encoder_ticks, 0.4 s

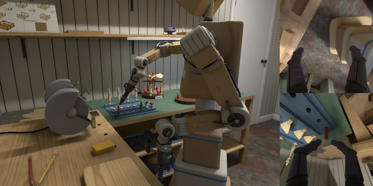R joints 87 11 -112 74 -48 -21 51, 551 -115 895, 50 10 -86, -19 98 0, 26, tips 0 -21 146, 0 21 146. L joints -34 -7 0 115 30 -78 56, 130 291 704, 0 0 -100, 0 -100 0, 126, tips 0 75 146, 0 -74 147. Torso joints 557. Base. Camera -58 967 1263, 39 -89 -24, -92 -40 -1
3038,2169,772,2889,1500,1805,2624,26,0,-21,146,0,21,146,1660,1966,2051,3354,2387,1157,2689,126,0,75,146,0,-74,147,557,0,0,2048

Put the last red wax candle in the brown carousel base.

3028,2164,767,2870,1513,1809,2611,26,0,-22,146,0,21,146,1660,1966,2051,3354,2387,1157,2689,126,0,75,146,0,-74,147,557,0,0,2048
